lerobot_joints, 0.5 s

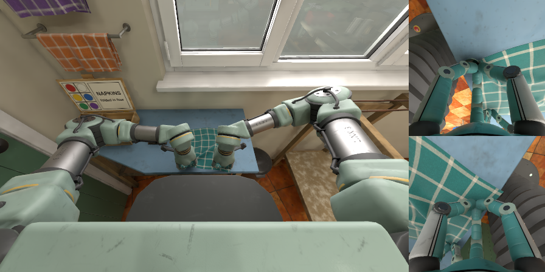R joints 82 24 -115 120 -136 83 84, 358 -81 13, 0 0 -100, -99 10 0, 0, tips 0 -9 143, 6 2 143, -6 3 143. L joints 66 27 -95 120 -150 105 76, 362 80 13, 0 0 -100, 97 26 0, 1, tips 0 11 144, 7 -2 144, -7 -3 144. Torso joints 374. Base. Head 0 54. Camera 99 0 618, 58 0 -82, 0 -100 0
{"right_j1.pos": 82.2, "right_j2.pos": 23.6, "right_j3.pos": -115.4, "right_j4.pos": 120.2, "right_j5.pos": -135.6, "right_j6.pos": 82.7, "right_j7.pos": 84.3, "right_grip.pos": 0, "right_thumb_x.pos": 0.0, "right_thumb_y.pos": -9.4, "right_thumb_z.pos": 143.3, "right_index_x.pos": 5.7, "right_index_y.pos": 2.3, "right_index_z.pos": 142.8, "right_middle_x.pos": -6.2, "right_middle_y.pos": 2.6, "right_middle_z.pos": 142.6, "left_j1.pos": 66.2, "left_j2.pos": 27.4, "left_j3.pos": -94.9, "left_j4.pos": 119.6, "left_j5.pos": -149.9, "left_j6.pos": 105.3, "left_j7.pos": 75.8, "left_grip.pos": 1, "left_thumb_x.pos": 0.0, "left_thumb_y.pos": 10.6, "left_thumb_z.pos": 144.0, "left_index_x.pos": 7.1, "left_index_y.pos": -2.4, "left_index_z.pos": 143.6, "left_middle_x.pos": -6.6, "left_middle_y.pos": -3.3, "left_middle_z.pos": 143.8, "t1.pos": 374.1, "forward.pos": 0.0, "left.pos": 0.0, "turn_left.pos": 0.0, "pan.pos": -0.1, "tilt.pos": 54.4}

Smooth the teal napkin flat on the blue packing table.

{"right_j1.pos": 82.0, "right_j2.pos": 22.9, "right_j3.pos": -115.2, "right_j4.pos": 120.0, "right_j5.pos": -135.7, "right_j6.pos": 83.0, "right_j7.pos": 84.7, "right_grip.pos": 1, "right_thumb_x.pos": 0.0, "right_thumb_y.pos": -9.7, "right_thumb_z.pos": 146.5, "right_index_x.pos": 5.6, "right_index_y.pos": 3.5, "right_index_z.pos": 146.3, "right_middle_x.pos": -6.5, "right_middle_y.pos": 3.9, "right_middle_z.pos": 146.2, "left_j1.pos": 66.1, "left_j2.pos": 27.4, "left_j3.pos": -94.9, "left_j4.pos": 119.5, "left_j5.pos": -149.9, "left_j6.pos": 105.2, "left_j7.pos": 75.8, "left_grip.pos": 0, "left_thumb_x.pos": 0.0, "left_thumb_y.pos": -0.2, "left_thumb_z.pos": 138.1, "left_index_x.pos": -8.8, "left_index_y.pos": 4.5, "left_index_z.pos": 133.6, "left_middle_x.pos": 7.6, "left_middle_y.pos": 4.6, "left_middle_z.pos": 133.7, "t1.pos": 374.0, "forward.pos": 0.0, "left.pos": 0.1, "turn_left.pos": 0.0, "pan.pos": -0.1, "tilt.pos": 54.4}
